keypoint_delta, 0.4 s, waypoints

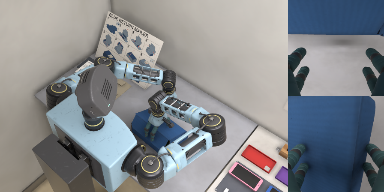R 62 1292 872, 1 100 1, -68 1 -73, 98, tips 19 -58 131, 19 57 131, -19 57 131, -19 -59 131. L 124 1323 1033, 5 100 5, -72 0 69, 98, tips 19 57 131, 19 -57 131, -19 -57 131, -19 57 131. Base. Camera 1410, 0 77 64, 100 0 0

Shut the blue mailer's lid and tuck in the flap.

R497528497494502494502499502t500504501i500499500m500501500r500506501 L501496500497501504504501497t500500500i500499500m500500500r500500500 B500500500
